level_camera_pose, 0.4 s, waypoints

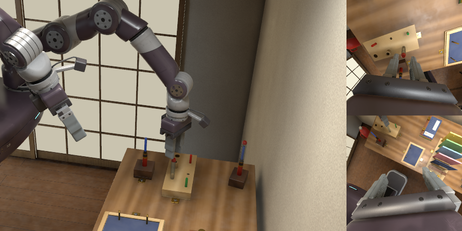R -201 548 917, 38 90 21, 47 1 -88, 94. L 55 762 1146, -1 100 1, -59 0 -81, 32. Base. Camera 898, 3 49 87, 100 -7 0
R450637479538590521547501412094 L514690537499600501441500419032 B500500500

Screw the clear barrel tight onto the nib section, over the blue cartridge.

L514702537500600500441500419032
